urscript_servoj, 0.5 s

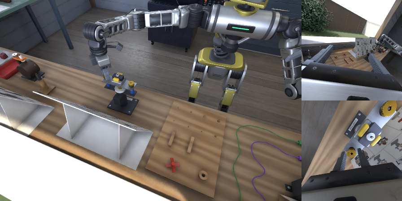R joints 85 68 -67 62 -101 106 -143, 452 -549 193, -1 0 -100, 71 71 0, 36. L joints 26 26 20 138 -101 80 0, 404 177 364, 66 -75 -7, -74 -66 10, 110. Torso joints 400. Base. Camera 952 -175 716, -61 -19 -77, -30 95 0
servoj([1.4803, 1.1824, -1.1621, 1.0734, -1.7614, 1.8438, -2.4998]) # right
rq_move(172) # right
servoj([0.4570, 0.4492, 0.3404, 2.4047, -1.7550, 1.3959, 0.0008]) # left
rq_move(0) # left
set_torso([0.400])
set_base([0.000, 0.000, 0.0000])

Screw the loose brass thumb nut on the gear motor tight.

servoj([1.4798, 1.1845, -1.1615, 1.0757, -1.7608, 1.8429, -2.5045]) # right
rq_move(209) # right
